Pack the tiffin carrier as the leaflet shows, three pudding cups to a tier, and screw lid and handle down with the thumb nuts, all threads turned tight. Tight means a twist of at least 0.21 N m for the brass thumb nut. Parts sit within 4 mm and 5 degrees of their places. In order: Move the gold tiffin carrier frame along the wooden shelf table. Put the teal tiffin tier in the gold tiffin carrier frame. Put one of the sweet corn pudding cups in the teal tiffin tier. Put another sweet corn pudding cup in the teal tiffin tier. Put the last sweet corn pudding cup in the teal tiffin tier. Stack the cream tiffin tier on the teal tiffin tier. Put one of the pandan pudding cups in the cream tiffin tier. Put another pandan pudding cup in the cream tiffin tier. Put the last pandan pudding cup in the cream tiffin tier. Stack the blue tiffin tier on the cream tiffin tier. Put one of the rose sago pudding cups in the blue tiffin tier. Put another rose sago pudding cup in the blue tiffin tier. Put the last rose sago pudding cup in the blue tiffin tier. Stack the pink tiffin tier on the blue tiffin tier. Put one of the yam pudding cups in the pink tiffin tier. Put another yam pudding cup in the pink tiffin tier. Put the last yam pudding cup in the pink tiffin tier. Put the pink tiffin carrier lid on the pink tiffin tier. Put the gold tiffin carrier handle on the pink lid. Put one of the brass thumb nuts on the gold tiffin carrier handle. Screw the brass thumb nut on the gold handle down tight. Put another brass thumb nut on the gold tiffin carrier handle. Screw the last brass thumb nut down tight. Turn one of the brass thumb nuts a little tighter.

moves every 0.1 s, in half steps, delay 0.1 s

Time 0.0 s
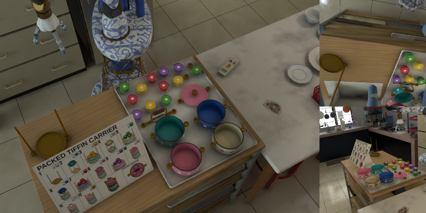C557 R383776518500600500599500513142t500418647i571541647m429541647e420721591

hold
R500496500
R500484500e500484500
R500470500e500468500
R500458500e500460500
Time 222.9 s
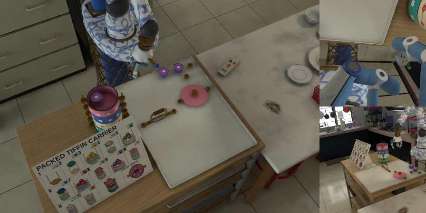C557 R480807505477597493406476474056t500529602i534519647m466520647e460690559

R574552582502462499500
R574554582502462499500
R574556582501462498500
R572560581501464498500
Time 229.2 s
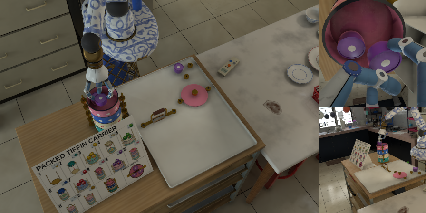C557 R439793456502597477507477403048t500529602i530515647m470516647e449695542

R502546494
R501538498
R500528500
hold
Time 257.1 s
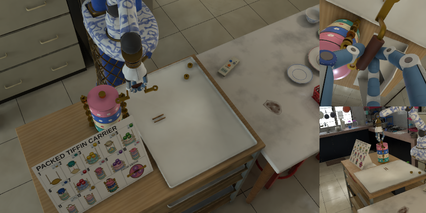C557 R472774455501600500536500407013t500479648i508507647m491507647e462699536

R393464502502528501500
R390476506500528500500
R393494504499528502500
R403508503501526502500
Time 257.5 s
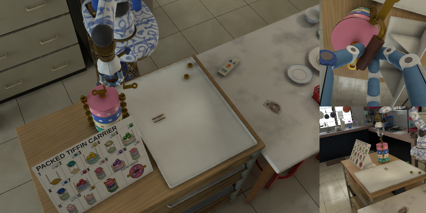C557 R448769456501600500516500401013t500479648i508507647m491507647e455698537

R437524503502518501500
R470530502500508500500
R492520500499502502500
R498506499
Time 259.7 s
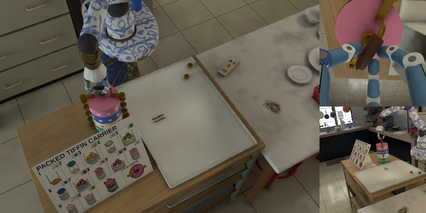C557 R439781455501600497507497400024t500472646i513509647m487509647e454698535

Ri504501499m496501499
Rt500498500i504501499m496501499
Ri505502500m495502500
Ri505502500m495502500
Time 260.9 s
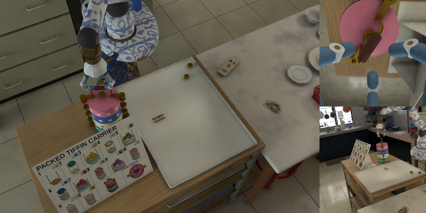C557 R443773459501600496508496400050t500468635i529517637m471517636e454695543

R583528566502494499500t500498499i498499495
R586546564502494499500t500501495
R586552564502494501500t500503497i499499500m501500500
R584554564502494501500t500506497i494496497m506496497
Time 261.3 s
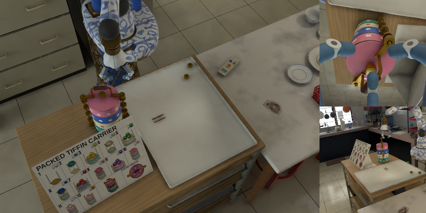C557 R462780473501600497513497401048t500467634i527516633m473516633e456691554

R582556561502494499500t500501499i499499499m501499499
R582558561502494499500i501501500m499500500
R582560561502492501500i503502501
R582560561
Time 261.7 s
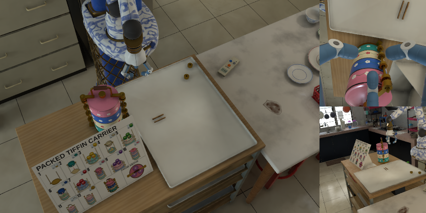C557 R480792487500600498517498402044t500469633i526515632m474515632e458691557

R580562563501494498500
R580562561501492498500
R580562561502494499500
R582562561502494499500
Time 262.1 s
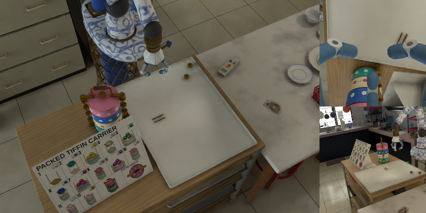C557 R498806500500600498522498403046t500469633i527515633m473515633e465692555

R580564561501494498500
R581564559501494498500
R581566559501494498500
R579568558501494498500
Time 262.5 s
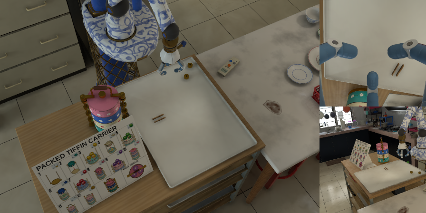C557 R516821514500600499527499404046t500469633i527515633m473515633e479697551

R576570555501494498500
R567576549
R555580539501496498500
R533570524
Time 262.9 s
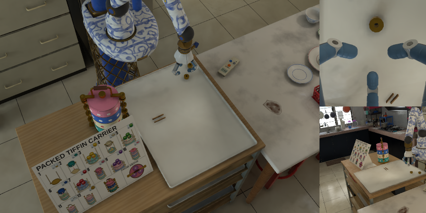C557 R531837526499600500530500405046t500469633i527515633m473515633e495707549

R512550508
R501526498501500498500
hold
hold
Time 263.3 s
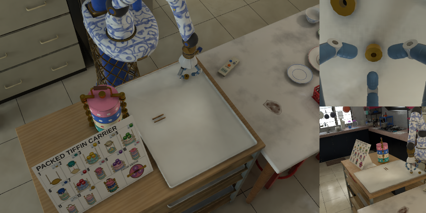C557 R534846528500600500531500405046t500469633i527515633m473515633e500712547

hold
R500512500t500504500i495497500m505497500
R499524498t500510500i490494500m510495500
R499528498t500510500i489494500m511494500
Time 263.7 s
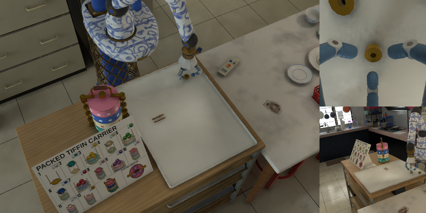C557 R534848528500600500531500405042t500471633i525514633m475514633e501713546

R499524498t500511500i491495500m509495500
R499514498t500501499i498499498m502499498
R498502499t500503497i495497496m505497496
R498478499t500505495i491495493m509495493
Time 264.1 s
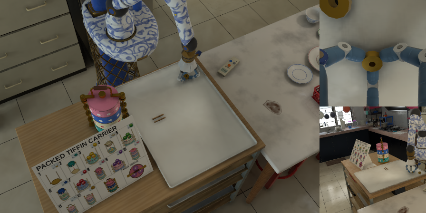C557 R534852527500600500531500405024t500479633i517510632m483510632e503715545

R493452496t500506496
R471430485t500507497i491495495m510494494
R446416470500502500500
R427418458500504500500
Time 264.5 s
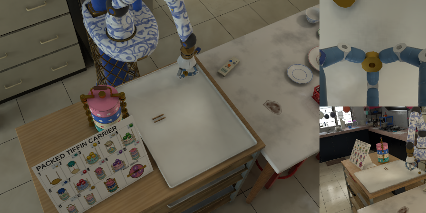C557 R529841525501600500531500405022t500480631i516509631m484509631e491705548

R416428453
R409434449501504502500
R405438446
R405440446499504502500
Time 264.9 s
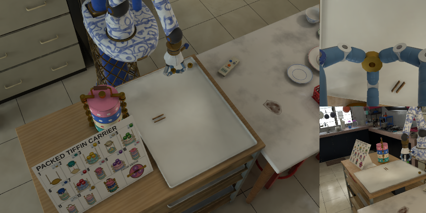C557 R511825514501600500528500404022t500480632i516509631m484509631e473696550

R405440448499504502500
R405440448501504502500
R403440445501504502500
R403440445499504502500
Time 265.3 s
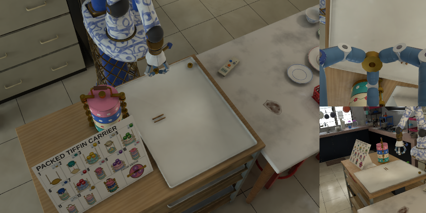C557 R490812503501600500526500403022t500480632i516509631m484509631e461692555

R405440446499504502500
R405442446499504502500
R405442446499504502500
R403440445
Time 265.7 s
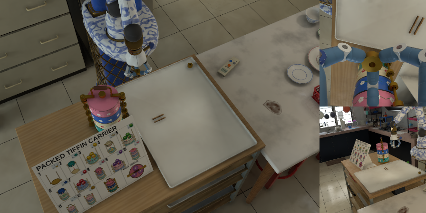C557 R470799491501600500523499403022t500480632i516509632m484509631e454690558

R403442445501504502500
R404444443
R404444443499504502500
R406446444
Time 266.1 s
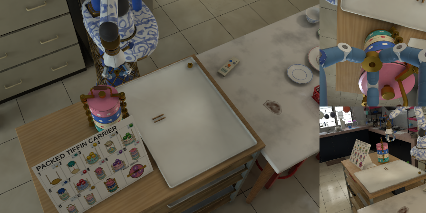C557 R449786479501600500521500402022t500480632i516509632m484509631e451691553

R405450439499504502500i490496495m508494495
R405462433
R410480428
R427520435
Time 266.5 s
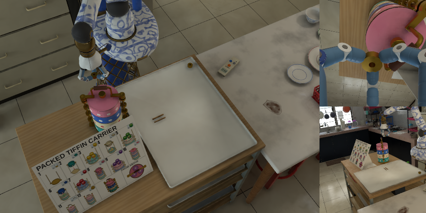C557 R428776465501600501518501402021t500480632i516509632m484509632e448696539

R449558448e492536433
R473564469
R493552490
R500530500
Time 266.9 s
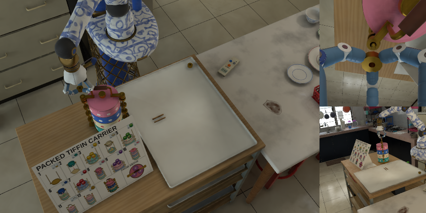C557 R419787456500600501518501402021t500480632i515509632m484509632e447702528

hold
hold
hold
R502508501
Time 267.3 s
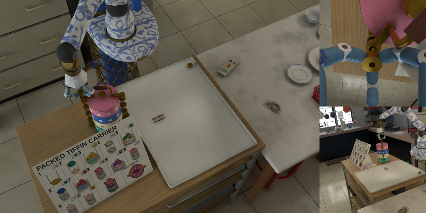C557 R419790456500600500518500402021t500480632i515509632m484509632e447702528

R502518499
R502520499
R501514498498506499500
R501506498498546499500
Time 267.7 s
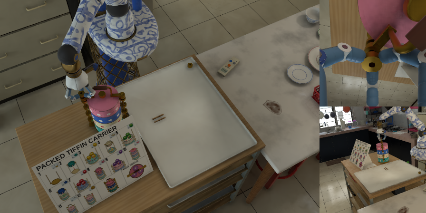C557 R419793456500600500518500402021t500480632i515509632m484509632e447703527

R501502498500588500500
R499502498501606498500
R499500498501610498500i491496494m510495494
R499500498500610500500
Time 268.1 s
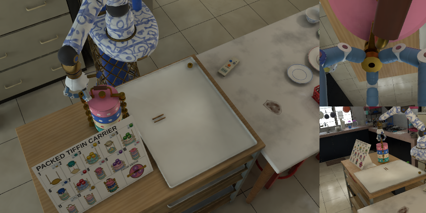C557 R419793455501600500455500411021t500480632i515509632m484509632e451704526

R499500498500602500500
R499500498500564500500
hold
hold
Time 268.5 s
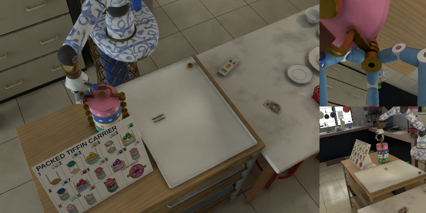C557 R419793455500600499413500451021t500480632i515508632m484509632e453705525

hold
Rt500503498i495498497m505497497
Rt500499500i499500500m501500500
Ri501500500m499500500
Rt500499500i502501500m499501500
Rt500498500m499501500
Rt500497500i503502500m498502500
Rt500497500
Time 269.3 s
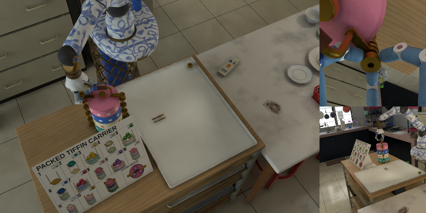C557 R418793455500600499412500452027t500477632i518509632m481510632e453705525

Rt500499500
Ri502502500m499501500
hold
R499496502500474500500
R498488506500428500500
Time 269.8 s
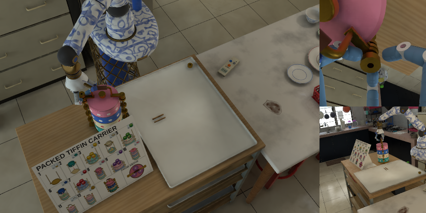C557 R418793455500600499417500445032t500476632i520512632m479512632e453705525

R498484506500398500500t500500501i501500501
R499484502499390502500
R500488500499388502500
R500488500500386500500e485494508
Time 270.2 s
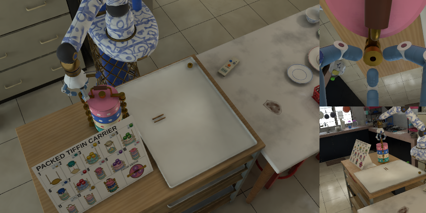C557 R418790456500600499483499402032t500476633i521512633m479512632e448702528

R498490501500412500500
R500494500500460500500
hold
R500500500
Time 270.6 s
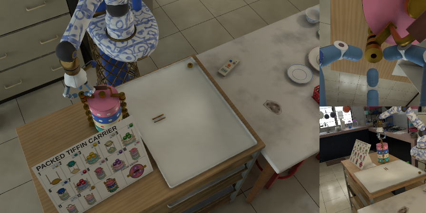C557 R418789456500600499522499403032t500476633i521512633m479512632e447702529

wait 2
Rt500503500i497499500m502499501
Rt500505500i495498500m504498501
Rt500505500m504498500
Rt500504500i495497500m505497500
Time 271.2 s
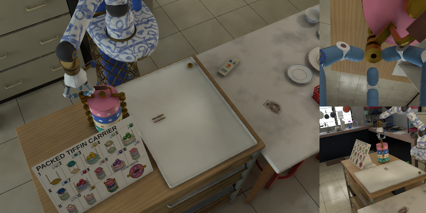C557 R418789456500600499522499402025t500480633i518510633m482510633e447702529

Rt500504500
Rt500500499i498499499m502499499
Rt500503498i495497497m505497497
Rt500500499i499499499m502499499
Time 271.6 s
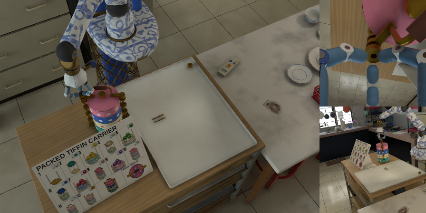C557 R418789456500600499522499402017t500483632i514508632m486508632e447702529

R500502500t500503498i495497497m505497497
R500510500t500500501i501501501m499501501
R500516500502508501500t500501500i498499500m502499500
R500512500502550501500t500500502i503502502m497502502
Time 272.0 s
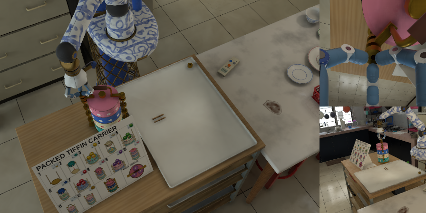C557 R418791456500600500520500402012t500484631i512507631m488507631e447702528

R500506500500594500500
R500506500500614500500t500499502
R501506498501618498500i502503502m497501502
R501506498501618498500i502503503m497501503
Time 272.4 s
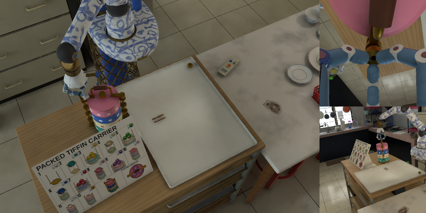C557 R418791456500600500445500417013t500485631i513507631m488508631e451703527

R501506498500604500500t500498503m496501503
R501498498502520501500i502503503
R501492498500432500500i503503503
R498492499500390500500
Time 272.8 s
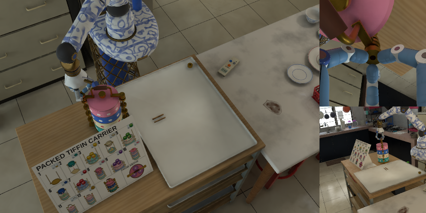C557 R418790456500600500431500427018t500484634i514509634m485508634e451703527

R499496502499382502500i501500500m500501500
R501498498499382502500t500500499i499498499m502500499
R501500498500390500500
R500508500500432500500t500501499i499499499
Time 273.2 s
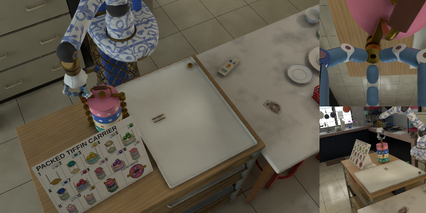C557 R418789456500600500512500401018t500483633i515509634m485509633e447702528

R500514500500484500500
R500510500500546500500e515506492
R500510500501596498500
R500508500501616498500
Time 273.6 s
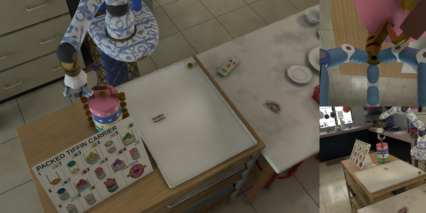C557 R418790456500600500487500401016t500485632i514508632m486509633e449703527

R500508500500620500500i499500501m501499499
R501508498502620501500t500499501
R501506498502606501500i499501501
R501500498500522500500
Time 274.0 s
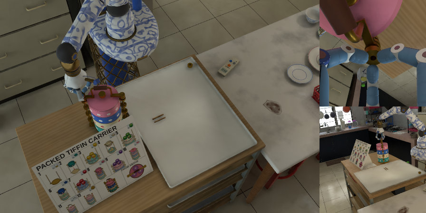C557 R418790456500600500417500445016t500484632i514507632m485508633e453704526

R500492500500432500500t500499502i499502502
R498492499500392500500
R500494500500384500500i501500500
R500498500499382502500t500501499
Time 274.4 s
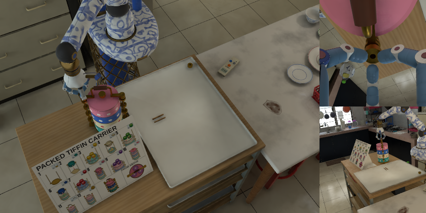C557 R418789456500600500470500405016t500483634i513509633m486508632e449703528

R500500500499390502500
R500508500500432500500
R500514500501484498500
R500512500500546500500
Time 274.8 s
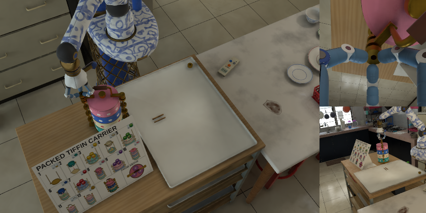C557 R418790456500600500520500402016t500484632i514508632m486508632e446702528

R500508500500596500500e524506490
R500508500501616498500i499500501m499500501e529510487
R500508500501620498500t500499501
R500508500502622501500
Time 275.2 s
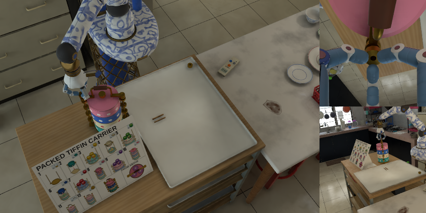C557 R418791456500600500445500416015t500484632i514507632m487508632e451704527

R501506498502606501500t500499502i499501502m499501502
R501498498500522500500i499502502
R498492499500432500500m499501502
R498492501500390500500
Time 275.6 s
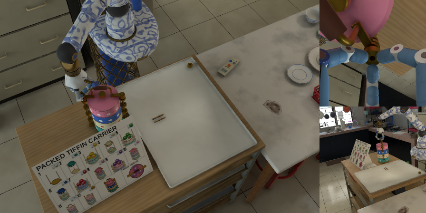C557 R418790456500600500432500427016t500484633i513508633m486508633e452704526

R500496500500382500500i501500500
R500498500500382500500t500500499i501499499m500500499
R500500500500392500500
R500508500500432500500
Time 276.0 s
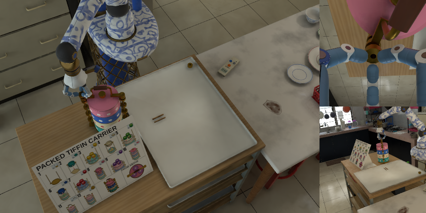C557 R418789456500600500512500401016t500484633i514508633m486508633e447702528

R500514500500486500500
R500512500500546500500
R500508500500594500500
R500508500500616500500t500500501i500501501
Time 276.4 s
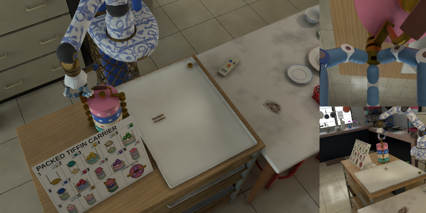C557 R418791456500600500487500401016t500484632i514507632m486508632e448703528

R500508500501622498500t500501500i498500500m501499500
R501508498501622498500t500503499i495499498m504497498e529510486
R501506498502604501500t500505498i493498496m506496496
R501498498502520501500i494498497
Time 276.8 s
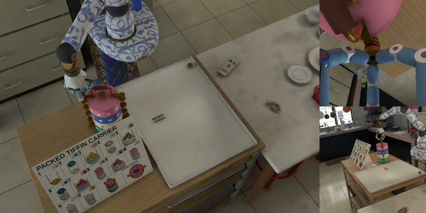C557 R418791456500600500417500445009t500487630i510506630m489506630e454704525

R500490500500432500500t500501500i498499499m502498499
R499488502498392499500t500495503i506503504m495503504
R499494502498384501500t500495503
R500500500499382502500
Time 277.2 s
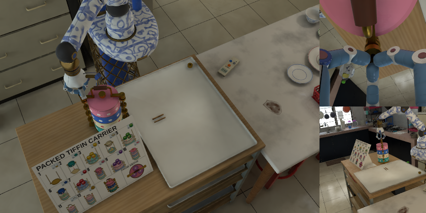C557 R418789456500600500459500409009t500486631i510506630m490506630e451703527

R500500500500390500500
R500508500500432500500
R500514500500484500500
R500512500500546500500
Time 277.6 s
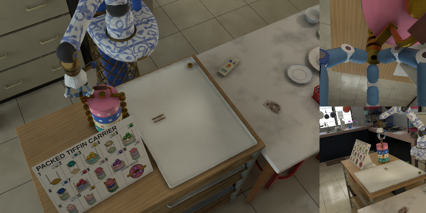C557 R418790456500600500521500402016t500484632i514508632m487508632e447702528

R501508498502596501500
R501508498502616499500i499501501
R501508498501620498500m499500501
R501508498500622500500e531510488
